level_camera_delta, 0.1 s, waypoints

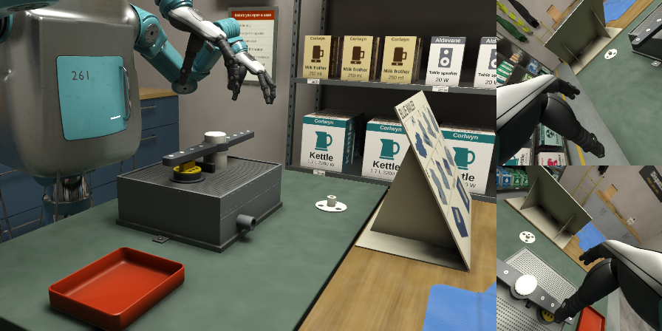R -78 57 831, 0 100 0, 88 0 -47, 96, tips 15 -12 123, 23 105 124, 6 106 125. L 14 135 1268, 0 100 0, -88 0 47, 96, tips 15 12 123, 23 -106 124, 6 -106 125. Base. Camera 348, 1 26 96, 100 -3 0

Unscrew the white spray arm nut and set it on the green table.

Rt500500500i499500500m500500500 L500500500i500500500m500500500 B500500500
